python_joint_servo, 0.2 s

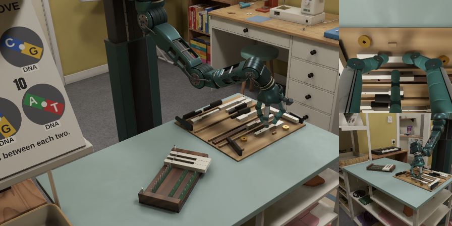R joints -7 48 70 30 -90 137, 639 122 56, 0 -1 -100, -53 -85 1, 32, tips 0 -24 152, 21 12 152, -21 12 152. Torso joints 538. Base. Camera 1479 -984 836, -71 53 -47, 62 78 -6
arm.servo_j([-0.123, 0.842, 1.220, 0.516, -1.579, 2.386])
arm.gripper.move(0.032)
arm.move_thumb(0.000, -0.024, 0.152)
arm.move_index(0.021, 0.012, 0.152)
arm.move_middle(-0.021, 0.012, 0.152)
torso.move(0.538)
base.move(0.000, 0.000, 0.000)

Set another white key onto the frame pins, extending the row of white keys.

arm.servo_j([-0.123, 0.825, 1.197, 0.516, -1.543, 2.366])
